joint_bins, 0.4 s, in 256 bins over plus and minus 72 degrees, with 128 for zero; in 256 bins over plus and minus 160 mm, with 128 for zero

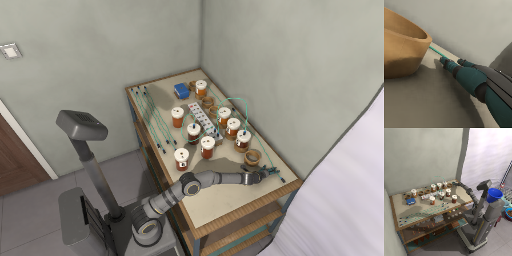R joints -8 61 -24 54 66 21 -32, 760 0 -25, 31 23 -92, 94 -20 27, 41, tips 58 74 73, 29 123 78, 5 133 81. Torso joints 366. Base. Camera 59 -500 1187, 30 61 -73, 90 -43 0

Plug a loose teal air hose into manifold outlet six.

144 102 160 168 163 109 67 128 128 128 128 128 128 128 128 128 128 128 128 128 128
